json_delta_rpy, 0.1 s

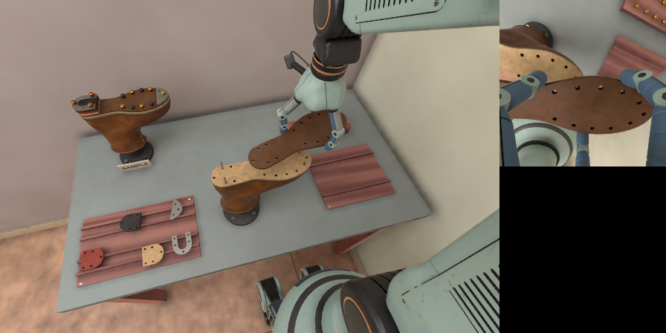R 345 -20 325, 0 0 -100, -13 -99 0, 100, tips 0 -55 147, 50 28 147, -54 31 146. Base. Head -14 60. Camera 38 194 747, 49 -12 -86, -24 -97 0

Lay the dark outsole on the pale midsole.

{"arm": {"position": {"x": -3.7, "y": 15.7, "z": -6.2}, "rotation": {"roll": 0.1, "pitch": 0.1, "yaw": -3.5}, "grip": 0.60}}
